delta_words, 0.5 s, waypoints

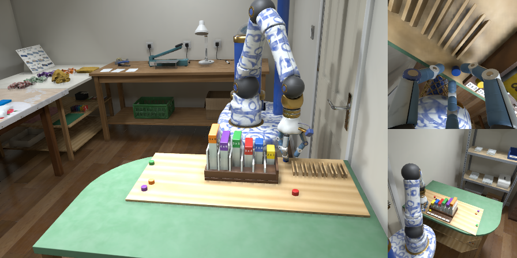R 320 556 1070, 0 100 0, -100 0 6, 37, tips 0 -26 147, 23 13 147, -23 13 147. Base. Camera 596, -2 38 92, 100 5 0

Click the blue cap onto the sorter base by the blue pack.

R down 14 tipaway 0 close 5t500503500i497498500m503499500 B501500500
